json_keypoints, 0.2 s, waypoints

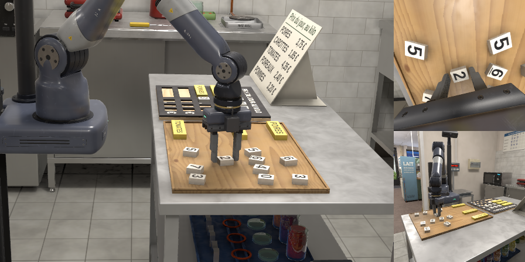R 480 -228 28, 0 0 -100, 97 22 0, 46. Base. Camera 267 -1739 594, 9 95 -31, 100 -8 4
{"arm": {"points": [479.7, -228.2, 148.2, 448.1, -235.7, 28.1, 512.2, -221.0, 28.4]}, "base": [0.0, 0.0, 0.000]}

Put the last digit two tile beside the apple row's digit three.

{"arm": {"points": [479.7, -229.1, 148.6, 457.9, -234.4, 28.6, 502.6, -224.1, 28.7]}, "base": [0.1, 0.0, 0.000]}
